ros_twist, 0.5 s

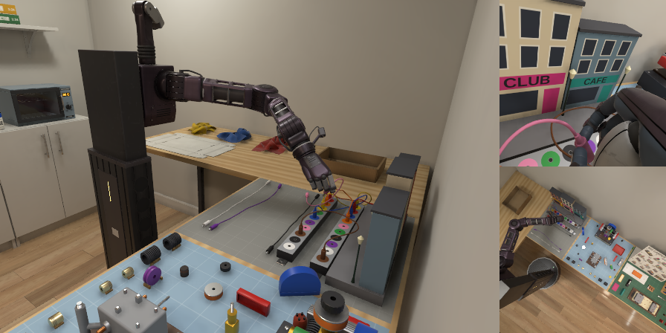R 66 -771 141, 32 -28 -90, -65 -76 1, 1, tips 14 30 90, 16 49 92, 6 38 52, -9 36 47, -19 35 42. Base. Camera -678 -1055 490, 75 56 -35, 61 -79 3

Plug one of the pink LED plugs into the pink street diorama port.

twist: {linear: {x: 0.066, y: -0.063, z: -0.075}, angular: {x: -0.42, y: -0.39, z: -0.39}}
gripper: {position: 0.000}
thumb: {thumb_x: 0.000, thumb_y: 0.000, thumb_z: 0.000}
index: {index_x: 0.000, index_y: 0.000, index_z: 0.000}
middle: {middle_x: 0.000, middle_y: 0.000, middle_z: 0.000}
ring: {ring_x: 0.000, ring_y: 0.000, ring_z: 0.000}
little: {little_x: 0.000, little_y: 0.000, little_z: 0.000}
cmd_vel: {linear: {x: 0.000, y: 0.000}, angular: {z: 0.000}}
